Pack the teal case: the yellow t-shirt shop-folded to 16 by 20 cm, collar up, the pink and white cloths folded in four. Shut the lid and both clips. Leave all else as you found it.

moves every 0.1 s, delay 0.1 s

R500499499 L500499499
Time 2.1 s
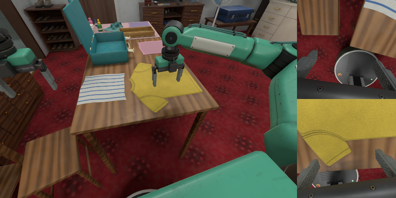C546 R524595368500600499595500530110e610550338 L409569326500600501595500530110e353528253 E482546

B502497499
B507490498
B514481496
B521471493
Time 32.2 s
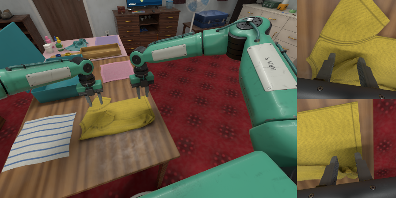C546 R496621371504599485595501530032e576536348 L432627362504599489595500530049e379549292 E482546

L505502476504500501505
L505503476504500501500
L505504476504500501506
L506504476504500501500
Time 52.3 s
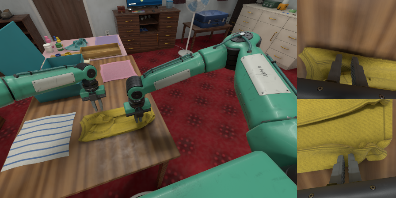C546 R491634341500600500595500530008e577547350 L436633357506598481596500529018e381556294 E482546

R511506501 L504503486502499501500
R513504502 L505502485503500501500
R516502503 L506500483504500501500
R517502503 L506500481504500501497e492496494
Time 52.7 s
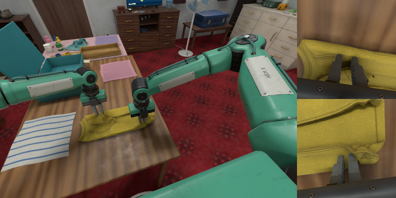C546 R496636342500600500595500530008e583548349 L438634352504599485595500530018e377555291 E482546

R519502503 L507500480504500501508e492495493
R521502503 L508500478504500501500e492495493
R522502503 L509500477504500502500
R522500504 L509499477504500502500
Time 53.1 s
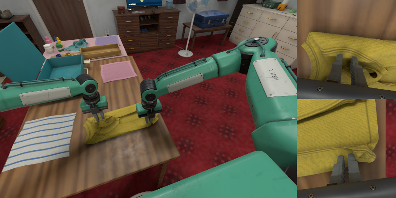C546 R505639344500600500595500530008e591549346 L441636343502600492595500530016e373554288 E482546

R524501503 L509501475504500501500
R523500504 L509500475504500501500
R521498504 L508499476504500501500
R518494504 L508498477504500501500e495495495
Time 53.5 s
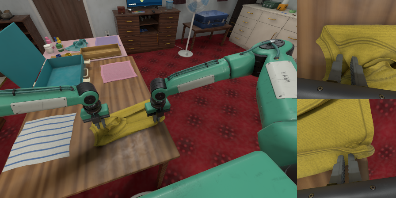C546 R516639346499600500595501530008e601550343 L445636332500600499595500530016e370553285 E482546

R516486504e514491492 L506495477504500501500e496493495
R513479503501500500503 L503490477503500501500e494493493
R507477501 L500483480503500501500e492490491
R502479500501500500506 L498481484503500501503e494489492
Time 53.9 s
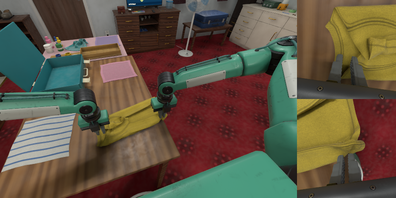C545 R520631347499600501595501530011e607545339 L446631324499600504595500530016e368548282 E482546

R498480500 L494481490
R496481500501500500503 L491482494
R494483499501500500500 L490483495
R492483499502500500500 L490483497
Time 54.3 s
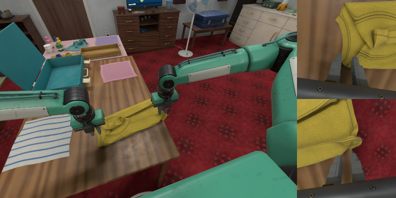C546 R519624348499600502595501530017e607542338 L443624321498600505595500530019e364545277 E482546

R491484499 L490484497
R491485499501501500504 L490484498500500500503
R490486499 L490485500
R490488498501500501500 L490487500
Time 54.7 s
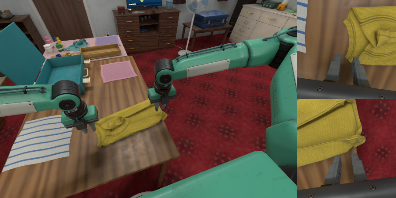C545 R515617348499600504596500529021e605539339 L439618320498600505595500530022e361542273 E482546

R490490497 L491489501
R491492497501500500500 L493490501
R495494499 L496494500
hold
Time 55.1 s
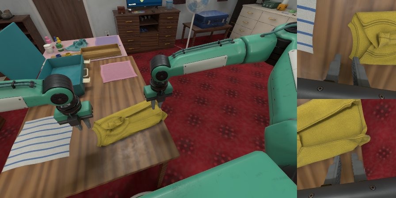C545 R511614347498600505596500529021e602537340 L435614321498600505595500530022e359540270 E482546

L500499499
hold
L501500500500500500497
L504506503e505500507
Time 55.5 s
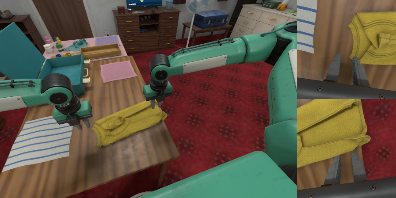C545 R511614347498600505596500529021e602537340 L435614321498600505595500530019e359540270 E482546

L508512507499500500495
L512517510498500500500
L513522510498501499495
L512526509498501499500
